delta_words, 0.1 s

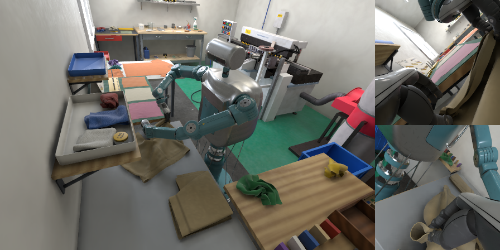R -99 797 1121, 6 99 -9, 53 -11 -84, 0, tips 13 39 124, 22 48 125, 3 49 125. L -249 817 1022, -24 87 43, 42 49 -77, 37, tips 15 -21 124, 21 -73 125, 4 -72 125. Base. Camera 860, 4 59 80, 100 -7 0

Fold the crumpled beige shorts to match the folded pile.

R right 0 tipaway 0t505531484i496479488m502489494 L right 4 up 17 near 7 tipnear 1 ccw 2 tipright 1 open 1t500501500i500500500 B500500500
